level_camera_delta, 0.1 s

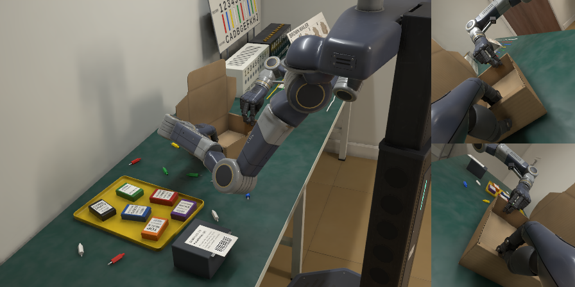R 93 792 1541, -21 95 -24, -61 -32 -73, 0, tips 16 65 114, 25 52 126, 5 55 124, -10 43 56, -22 42 51. L -58 797 1350, 17 95 25, -57 31 -77, 5, tips 14 -35 124, 22 -55 125, 6 -55 125, -10 -43 55, -22 -41 51. Base. Camera 858, -3 50 87, 100 5 0

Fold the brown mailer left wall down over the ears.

R501522501501500499500t500494503i495487495m500494497r500499500l500500500 L500517500500500499495t505482494i498513494m500510495r500500500l500500500 B500500500
